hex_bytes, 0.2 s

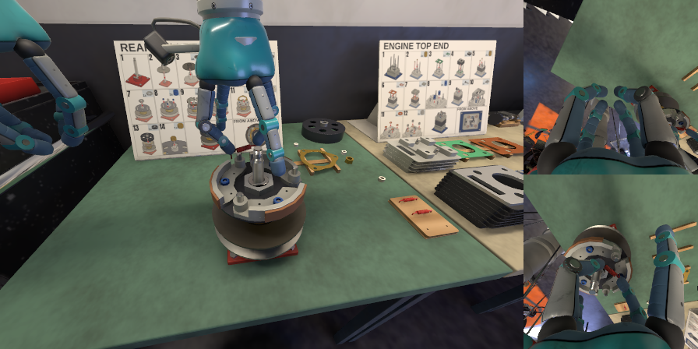R -25 113 216, 3 100 -4, 83 0 56, 29, tips 0 -21 122, 78 0 121, 0 22 122, -76 0 122. L -226 84 175, 1 100 0, -3 0 100, 18, tips 0 15 123, 15 0 123, 0 -16 124, -15 0 123. Base. Head -9 38. Camera 271, 0 62 79, 100 0 0

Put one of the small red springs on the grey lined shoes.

8077FE8B0800800800E36800800800800800800800800800800800800800800800800800800DB8800800800800800800800800800800800800800800800800800
